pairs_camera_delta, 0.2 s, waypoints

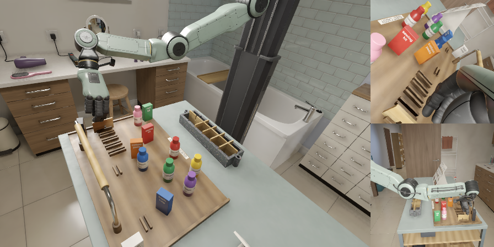R -335 -32 699, -31 83 46, 59 55 -59, 17, tips 20 38 149, 31 75 150, 9 74 150, -14 48 79. Base. Camera 527, 12 -79 -61

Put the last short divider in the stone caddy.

position x=+0 y=+12 z=+9 thumb thumb_x=+0 thumb_y=+0 thumb_z=+0 index index_x=+0 index_y=+1 index_z=+0 middle middle_x=+0 middle_y=-1 middle_z=+0 ring ring_x=+0 ring_y=+0 ring_z=+0 | base forward=+0 left=+0 turn_left=+0.0
